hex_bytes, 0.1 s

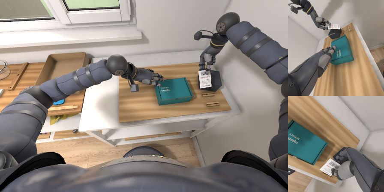R 325 445 418, 12 78 -61, 0 61 79, 16, tips 15 31 124, 24 62 126, 7 63 125, -10 40 66, -22 39 60. L 7 478 332, 1 100 1, -89 1 -46, 30, tips 56 -104 75, 27 -144 97, 5 -153 102, -17 -142 102, -40 -122 86. Base. Camera 638, 0 86 51, 100 0 0

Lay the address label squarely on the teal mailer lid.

800800800800800800D47800800800800800800800800800800800800800800800800800800800800800B09800800800800800800800800800800800800800800800800800800
